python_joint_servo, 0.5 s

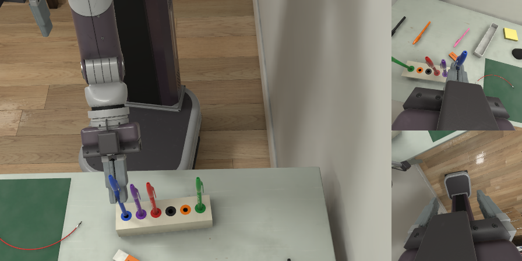R joints -29 31 10 122 0 18 29, 347 -30 268, 0 0 -100, 0 -100 0, 94. L joints -7 59 42 71 25 -42 -5, 585 192 116, 74 20 -64, 25 -97 0, 6. Torso joints 881. Camera 920 412 847, -55 -12 -83, -16 99 -4
right.servo_j([-0.507, 0.538, 0.166, 2.127, -0.003, 0.311, 0.510])
right.gripper.move(0.094)
left.servo_j([-0.115, 1.026, 0.733, 1.233, 0.429, -0.739, -0.081])
left.gripper.move(0.006)
torso.move(0.881)

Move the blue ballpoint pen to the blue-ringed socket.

left.servo_j([-0.112, 1.069, 0.728, 1.201, 0.422, -0.744, -0.077])
left.gripper.move(0.000)
